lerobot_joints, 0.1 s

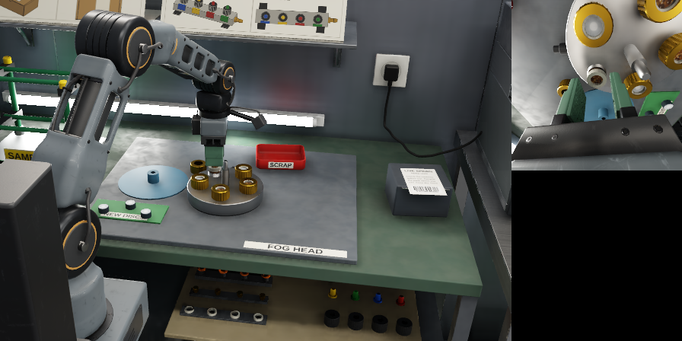R joints 19 31 91 0 59 -116, 532 -159 88, 0 0 -100, -99 -14 0, 36. Torso joints 454. Base. Camera -670 -404 698, 88 11 -47, 14 -99 3
{"j1.pos": 18.6, "j2.pos": 30.5, "j3.pos": 90.7, "j4.pos": -0.1, "j5.pos": 58.5, "j6.pos": -116.3, "grip.pos": 38, "t1.pos": 454.1, "forward.pos": 0.0, "left.pos": 0.0, "turn_left.pos": 0.0}

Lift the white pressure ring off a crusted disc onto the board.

{"j1.pos": 18.6, "j2.pos": 30.7, "j3.pos": 90.7, "j4.pos": -0.1, "j5.pos": 58.3, "j6.pos": -116.4, "grip.pos": 38, "t1.pos": 454.0, "forward.pos": -0.1, "left.pos": 0.0, "turn_left.pos": 0.0}
